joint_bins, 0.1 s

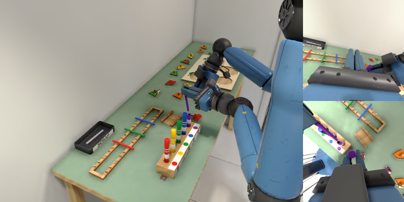R joints -10 13 99 25 -98 -58, 528 -41 150, 12 45 -88, 96 -27 0, 17. L joints -44 -14 110 -78 -52 -89, 494 57 227, 99 12 -9, 14 -96 23, 7. Torso joints 707. Base. Camera -61 659 707, 66 -52 -54, -62 -78 -1

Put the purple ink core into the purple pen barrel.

128 128 128 128 128 128 0 126 128 125 122 133 122 12 128 128 128 128
